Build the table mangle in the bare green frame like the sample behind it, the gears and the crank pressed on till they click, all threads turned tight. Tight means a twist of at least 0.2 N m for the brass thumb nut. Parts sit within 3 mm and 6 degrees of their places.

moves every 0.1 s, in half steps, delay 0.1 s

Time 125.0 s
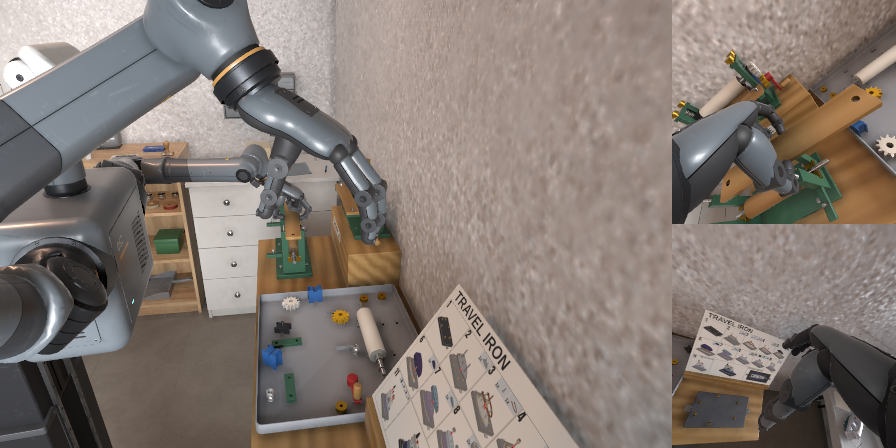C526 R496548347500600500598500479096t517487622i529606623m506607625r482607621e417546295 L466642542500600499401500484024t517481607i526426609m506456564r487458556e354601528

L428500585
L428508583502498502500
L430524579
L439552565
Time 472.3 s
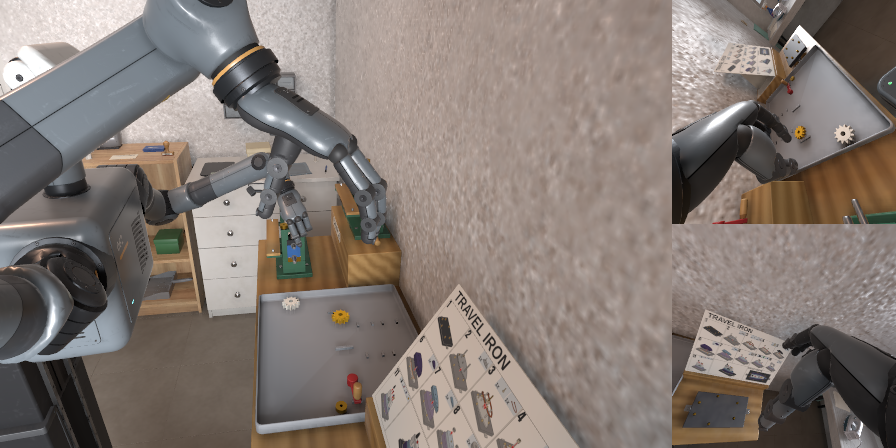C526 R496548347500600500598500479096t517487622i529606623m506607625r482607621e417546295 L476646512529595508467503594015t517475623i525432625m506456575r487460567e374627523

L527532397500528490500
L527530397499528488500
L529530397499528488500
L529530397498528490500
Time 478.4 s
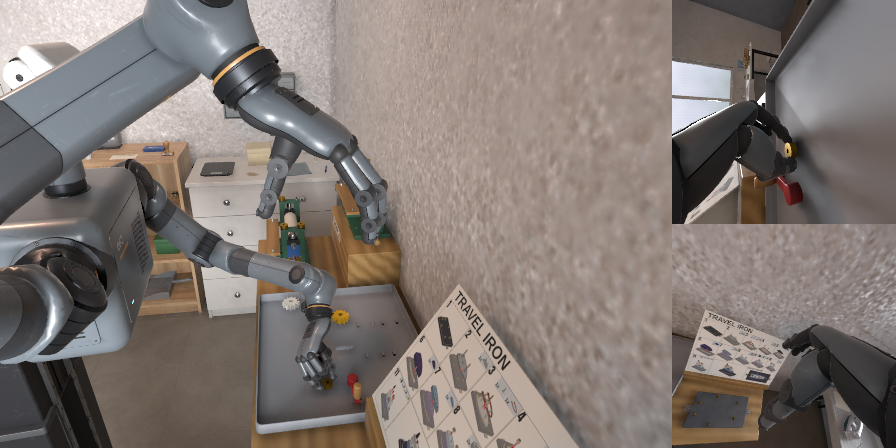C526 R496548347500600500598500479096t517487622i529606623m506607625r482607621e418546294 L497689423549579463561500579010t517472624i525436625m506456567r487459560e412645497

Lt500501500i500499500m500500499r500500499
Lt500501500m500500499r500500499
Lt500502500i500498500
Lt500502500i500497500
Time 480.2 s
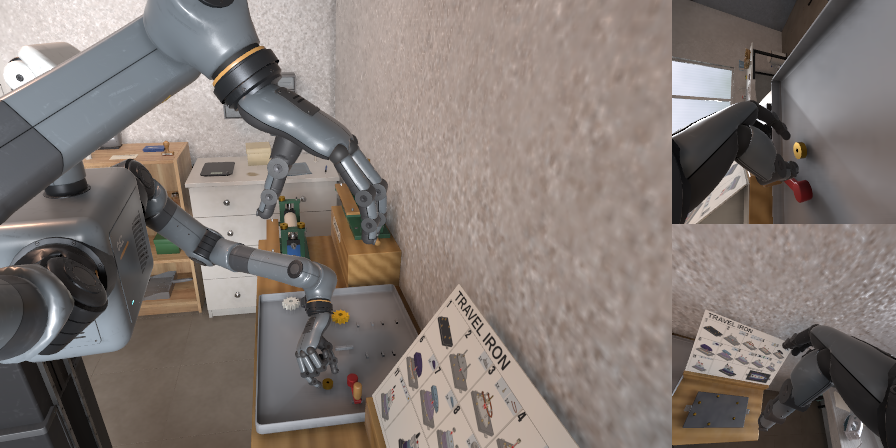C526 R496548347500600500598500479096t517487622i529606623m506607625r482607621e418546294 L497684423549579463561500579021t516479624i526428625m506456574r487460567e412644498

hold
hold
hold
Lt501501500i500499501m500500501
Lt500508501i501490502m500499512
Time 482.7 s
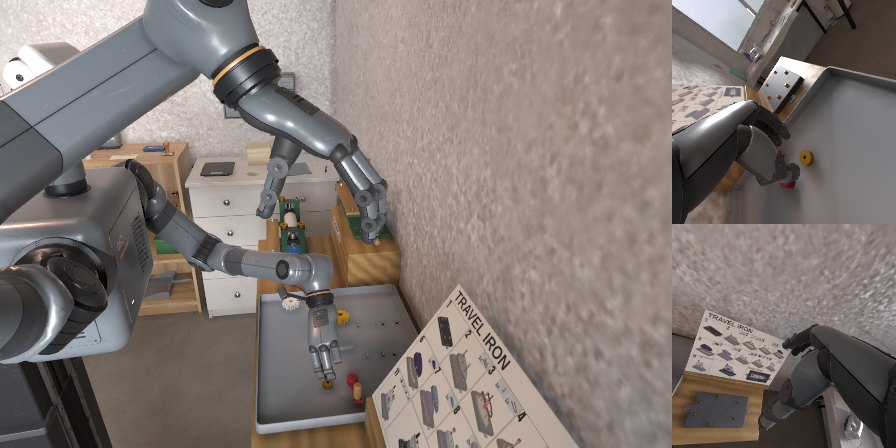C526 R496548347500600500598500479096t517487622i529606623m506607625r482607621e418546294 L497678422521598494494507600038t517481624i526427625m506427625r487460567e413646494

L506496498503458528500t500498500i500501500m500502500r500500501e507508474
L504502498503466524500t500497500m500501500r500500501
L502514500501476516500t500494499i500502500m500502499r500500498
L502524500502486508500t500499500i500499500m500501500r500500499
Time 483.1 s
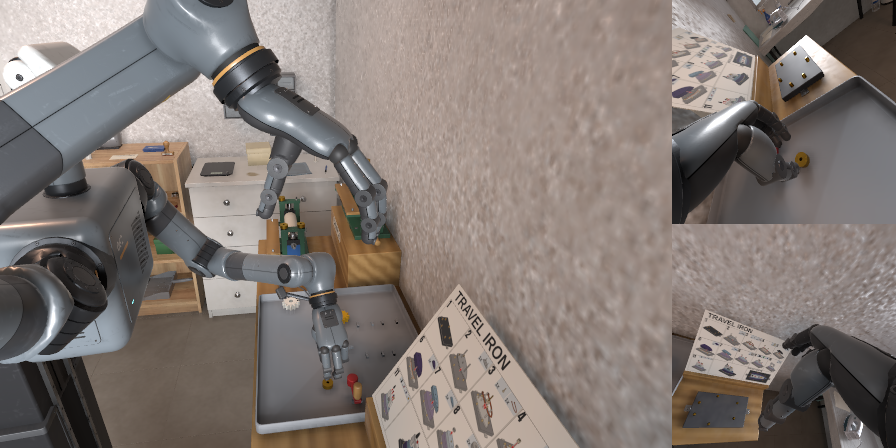C526 R496548347500600500598500479096t517487622i529606623m506607625r482607621e418546294 L498678422502600500465501594035t517480624i526429625m506429625r487460567e415647489

L500526500t500496500i500501500m500502500
Lt500500501i500499501m500499501r500500501
Li500499500r500500501
L500500500t500501500
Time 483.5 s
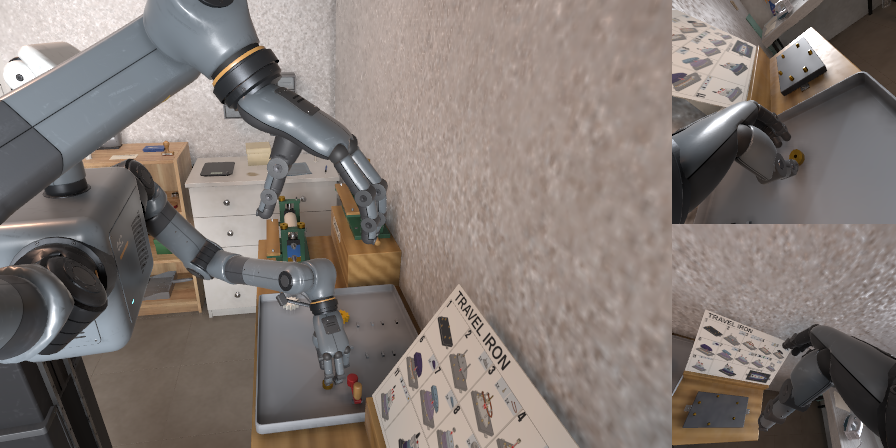C526 R496548347500600500598500479096t517487622i529606623m506607625r482607621e418546294 L498682422500600500461500592031t517477624i526429625m506430625r487460566e414648487

hold
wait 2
L500510502
L500520502
L498528502500500502500
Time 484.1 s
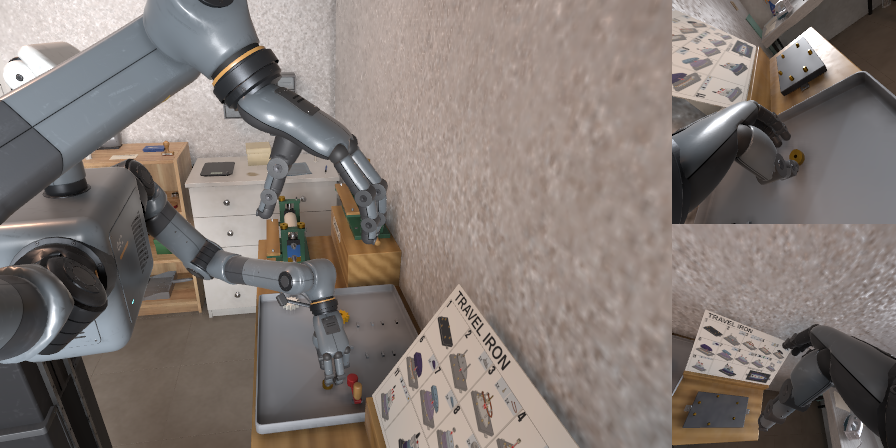C526 R496548347500600500598500479096t517487622i529606623m506607625r482607621e418546294 L498683422500600500461500592032t517478624i526429624m506429625r487460567e414648487

L498532500
L500530500
L500522500
L500512500
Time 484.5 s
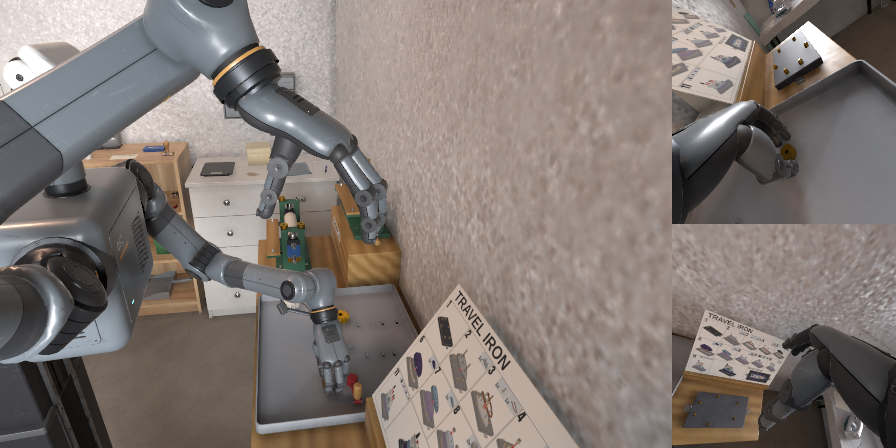C526 R496548347500600500598500479096t517487622i529606623m506607625r482607621e418546294 L498690423499600500461499592033t517478624i526429624m506429625r487460567e413649487

hold
Lt500497500i500502500m500503500
Lt500491500i499507500m500509500
Lt500494500m500505500
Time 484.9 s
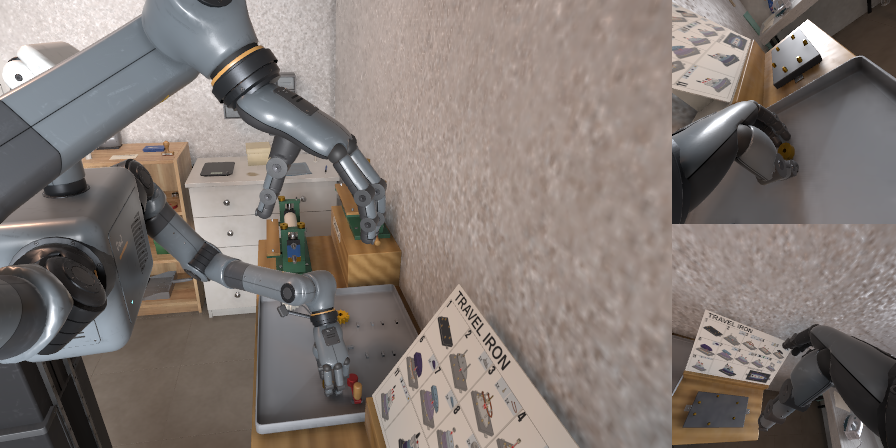C526 R496548347500600500598500479096t517487622i529606623m506607625r482607621e418546294 L498691423499600500461500592032t517478624i526429624m506429625r487460567e413649487

Lt500492499i500502500m500502499r500500499
Lt501487497i500503499m500503498r500500497
Lt501483496i500505499m500506498
Lr500500497
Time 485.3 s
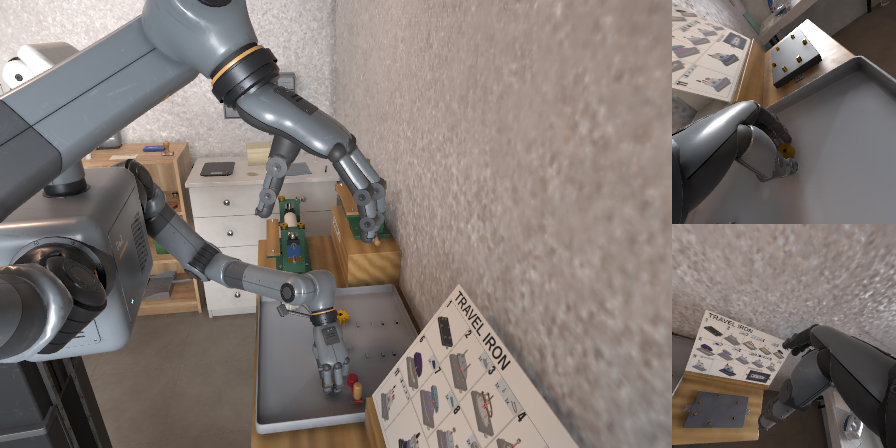C526 R496548347500600500598500479096t517487622i529606623m506607625r482607621e418546294 L497691423499600501461499592022t517473624i525434624m506435624r487460565e413649487

Lr500500497
Lt501487497i500504499m500506498r500500497
Lr500500497
Lr500500497
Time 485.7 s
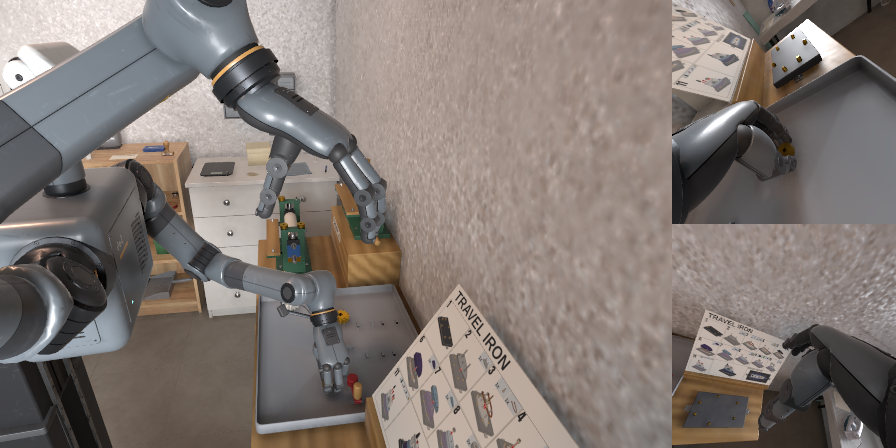C526 R496548347500600500598500479096t517487622i529606623m506607625r482607621e418546294 L497691423499600500461499592018t517471623i525436624m506436624r487460562e413649487

Li500505499
Lr500499498
L500500498
L500488500
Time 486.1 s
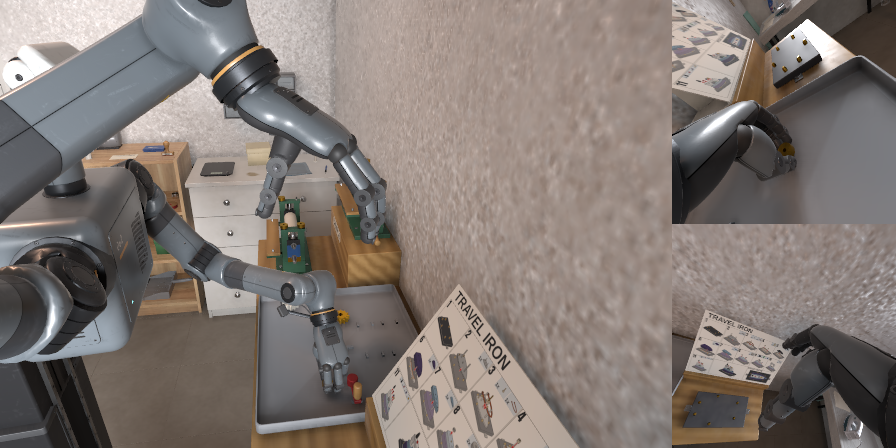C526 R496548347500600500598500479096t517487622i529606623m506607625r482607621e418546294 L497691423499600500461499592018t517471623i525437624m506437624r487460559e413649487

L500474502500498500500t501489497i500503499r500499499
L499456518500492500500t501491498m500505498
L492446540500486500500i500503499r500499499
L487448567500476500500r500499499
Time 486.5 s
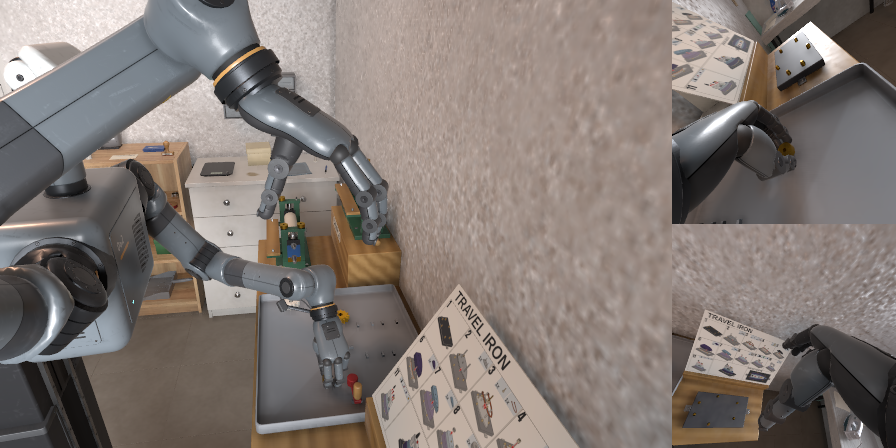C526 R496548347500600500598500479096t517487622i529606623m506607625r482607621e418546294 L498686424499600500459499591018t517470623i525436624m506436624r487458557e413648488

L484458589500466500500
L482460597500462500500t501490497i500504499m500506498e441506531
L482460599500462500500t501489497e443504525
L484462599500462500500t501487497i500505499m500507498
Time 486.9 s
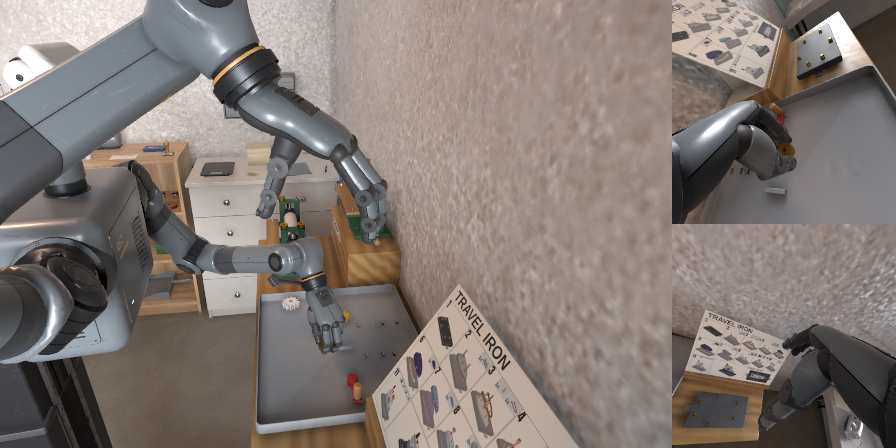C526 R496548347500600500598500479096t517487622i529606623m506607625r482607621e417546294 L494675441500600500439500580018t517470624i525436624m506436624r486457556e402649495

L484462599500462502500
L482460599500462502500m500507497
L482460599502462500500
L484462599502462500500
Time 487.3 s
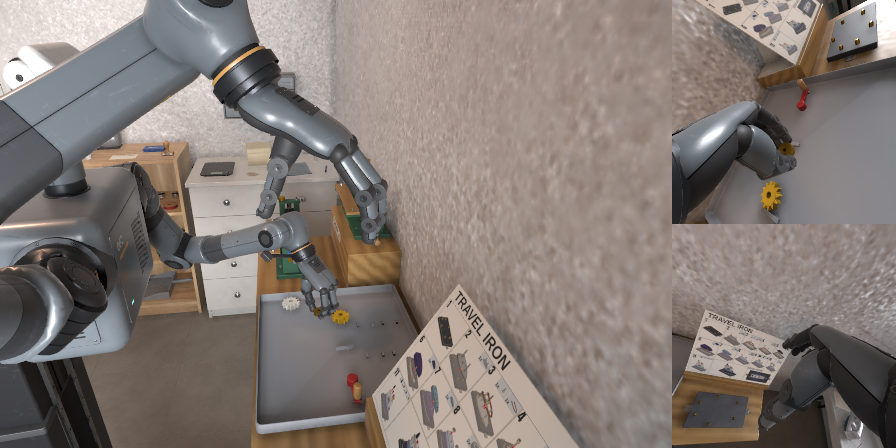C526 R496548347500600500598500479096t517487622i529606623m506607625r482607621e418546295 L490667463499600499419500559018t517470624i525436625m506436625r486457556e391648501

L484460599500462500500
L482460599500462502500e474494509
L482462597502462502500e480496507
L484462599502462500500
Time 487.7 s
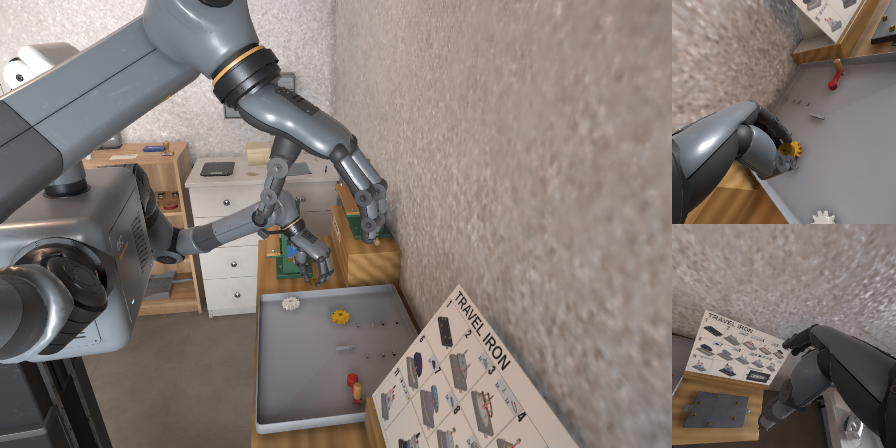C526 R496548347500600500598500479096t517487622i529606623m506607625r482607621e418546294 L486658485500600499406500534018t517470624i525436625m506436624r486457556e384647504

L484460599500462500500
L484460599500464500500
L482462599502462500500
L482460599502462500500
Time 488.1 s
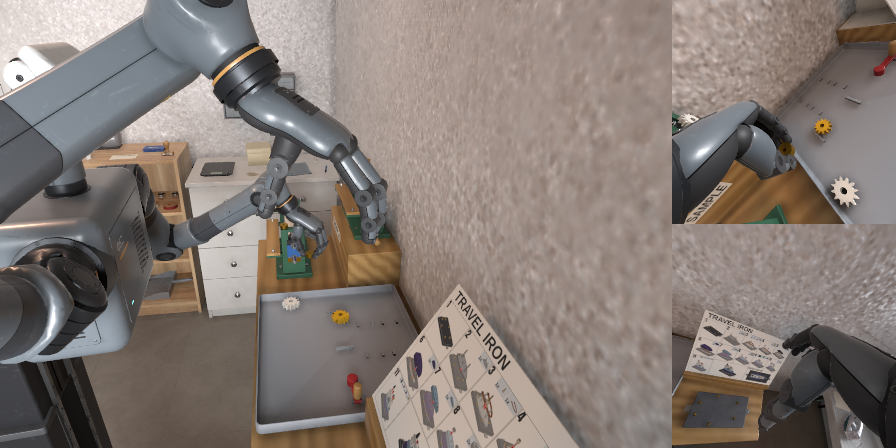C526 R496548347500600500598500479096t517487622i529606623m506607625r482607621e417546295 L483650506500600499400500506018t517470624i525436625m506436624r486457556e381645506

L484460599500462502500
L484462599500462502500
L483466601502462500500
L481474603502460500500
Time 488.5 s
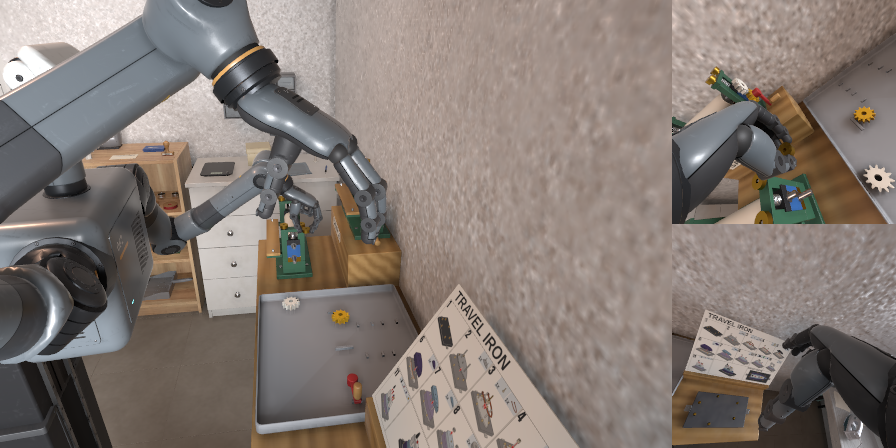C526 R496548347500600500598500479096t517487622i529606623m506607625r482607621e417546294 L479642528499600498403499477018t517470624i525436625m506436624r486457556e382642510

L481480603502460500500
L481488605502460500500
L481494605502460500500
L481498607500458500500
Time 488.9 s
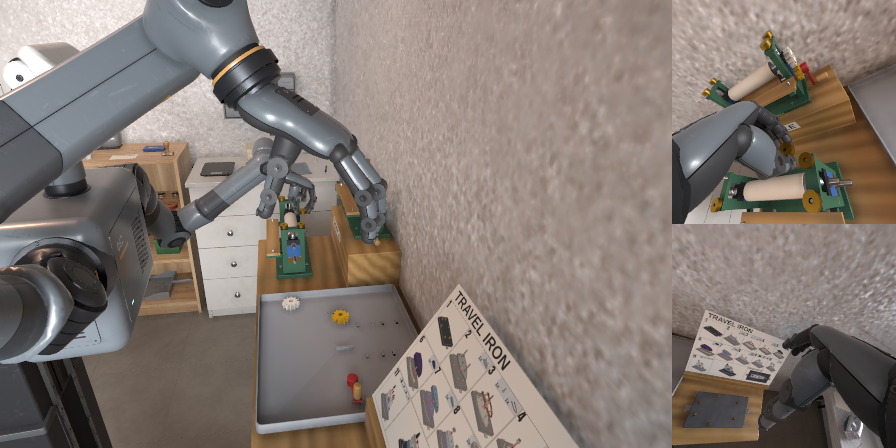C526 R496548347500600500598500479096t517487622i529606623m506607625r482607621e417546295 L475637550500600499413499450018t517470624i525436625m506436624r486457556e383638514

L483500607502458500500
L481502607502460500500
L481502605502460500500
L481500605502458500500
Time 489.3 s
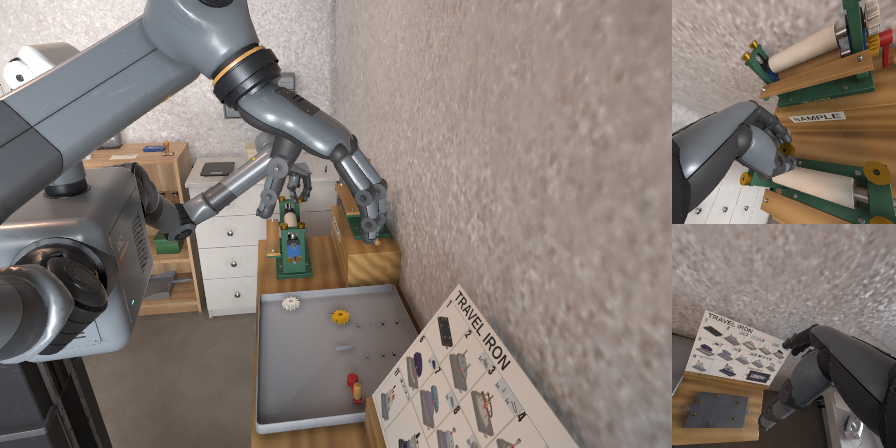C526 R496548347500600500598500479096t517487622i529606623m506607625r482607621e417546295 L471637573500600498433498426018t517470624i525436625m506436624r486457556e387634518

L483502603502460500500
L486510591502466500500
L489520572502472500500
L492528542502484500500
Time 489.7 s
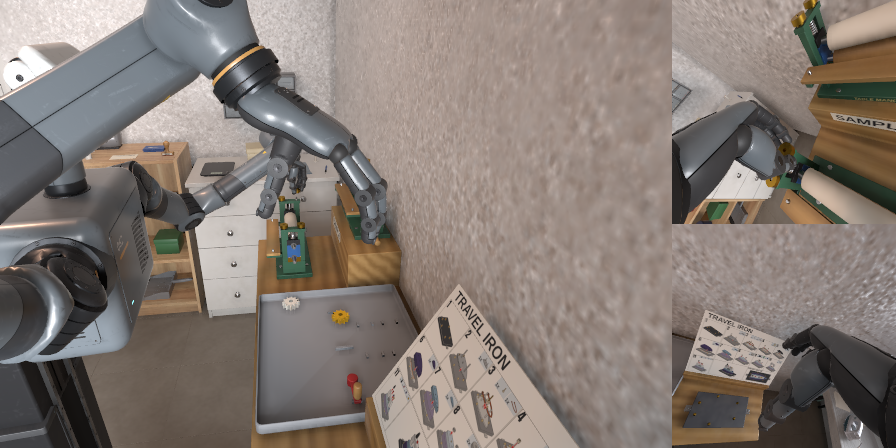C526 R496548347500600500598500479096t517487622i529606623m506607625r482607621e418546294 L467638595500600498457498410018t517470624i525436625m506436624r486457556e393628522

L497528516502494500500
L500520502t500488496i500505498
hold
L500500498502500500500
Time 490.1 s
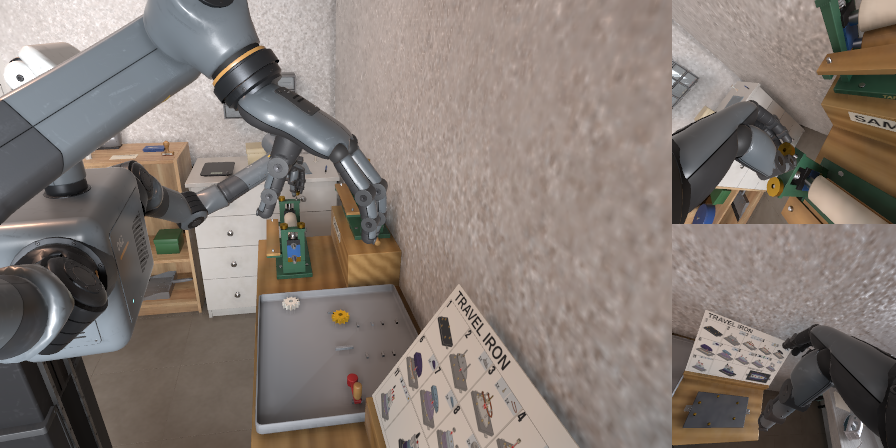C526 R496548347500600500598500479096t517487622i529606623m506607625r482607621e417546295 L466644600500600498464498407018t517470624i525436625m506436624r486457556e394628522

L502500500
hold
L500500500
hold
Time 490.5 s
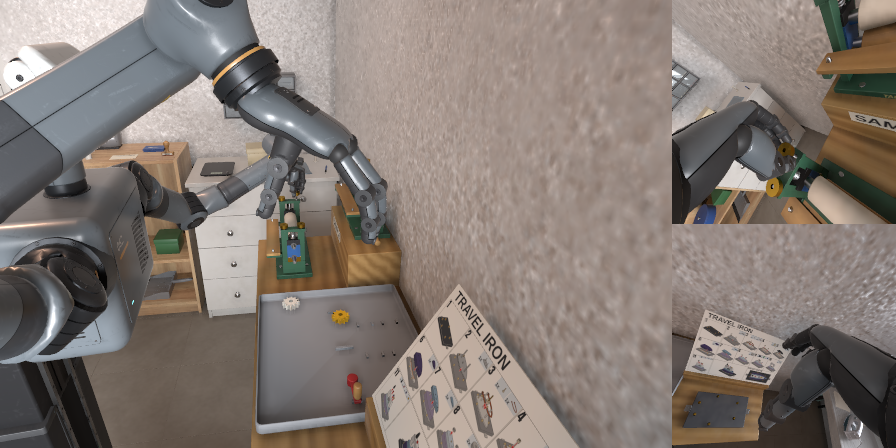C526 R496548347500600500598500479096t517487622i529606623m506607625r482607621e417546295 L466644600500600499464499407018t516470623i525436624m506436624r486457556e394628522

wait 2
L500504498
L500508498
L498512496
L498512498
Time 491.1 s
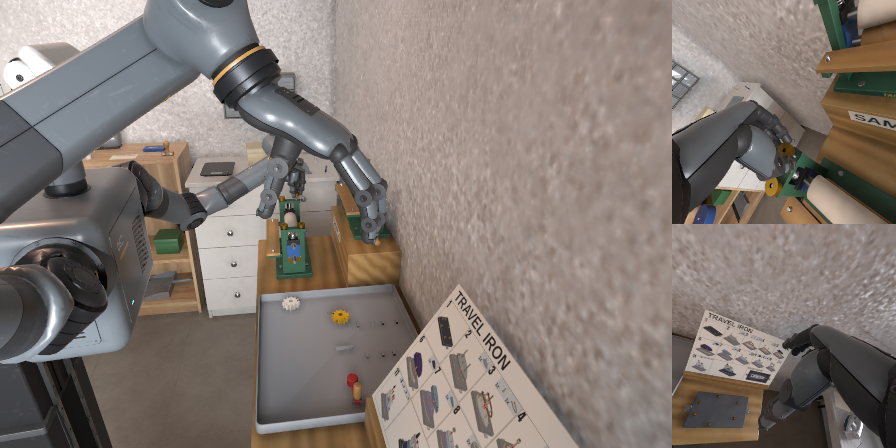C526 R496548347500600500598500479096t517487622i529606623m506607625r482607621e417546295 L466645600500600499464499407018t516470623i525436624m506436624r486457556e394628522

L500512500
L500510500
L500510500
hold
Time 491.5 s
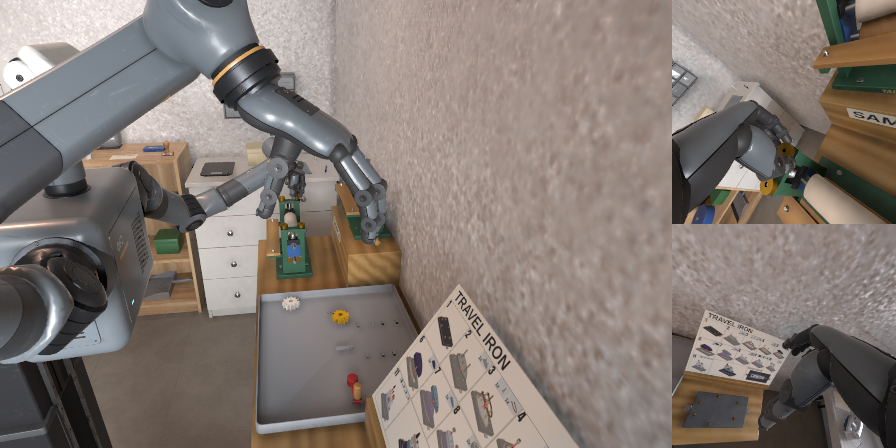C526 R496548347500600500598500479096t517487622i529606623m506607625r482607621e417546295 L466647600500600499464499407018t516470623i525437624m506436624r486457556e394629521

L500500500
hold
hold
Lt502488497
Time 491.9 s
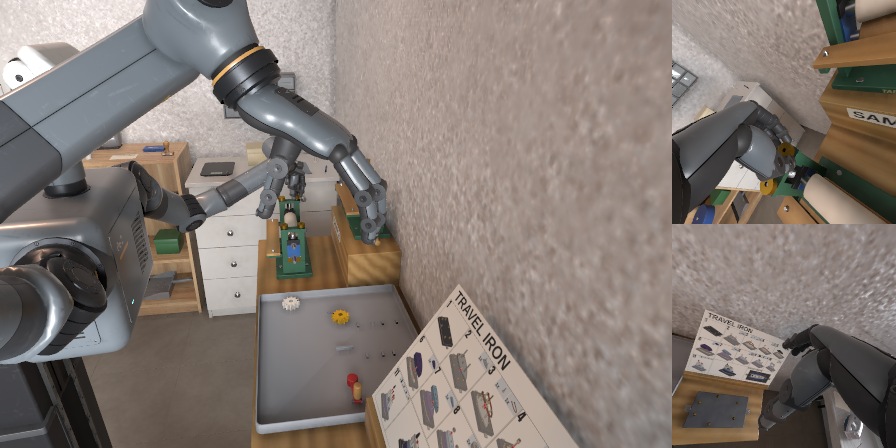C526 R496548347500600500598500479096t517487622i529606623m506607625r482607621e417546295 L466647600500600499464499407018t516470623i525437624m506436624r486457556e394629521

hold
hold
L498500500500526500500t502485496i500506499m500509497
L498500502500556502500t503475492i499511497m500513495r500500501
L498500502498584502500t503471489i499513496m500515494
